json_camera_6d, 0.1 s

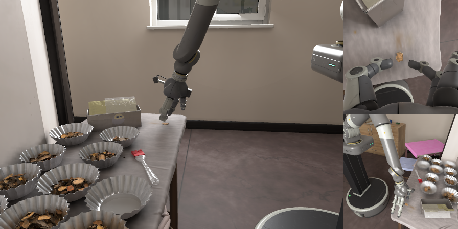R -20 9 1127, -27 85 44, 35 -34 87, 36, tips 0 -31 158, 30 125 157, 0 28 160, -30 124 158. Camera 401, -1 -95 -32
{"arm": {"position": [-0.020, 0.009, 1.127], "rotation": [-0.896, -0.394, 0.205, 0.349, -0.338, 0.874], "gripper": 0.036, "thumb": [0.000, -0.031, 0.158], "index": [0.030, 0.125, 0.157], "middle": [0.000, 0.028, 0.160], "ring": [-0.030, 0.124, 0.158]}}

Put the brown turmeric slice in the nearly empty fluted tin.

{"arm": {"position": [-0.025, 0.010, 1.128], "rotation": [-0.896, -0.395, 0.204, 0.348, -0.338, 0.874], "gripper": 0.036, "thumb": [0.000, -0.031, 0.158], "index": [0.030, 0.125, 0.157], "middle": [0.000, 0.028, 0.160], "ring": [-0.030, 0.125, 0.157]}}
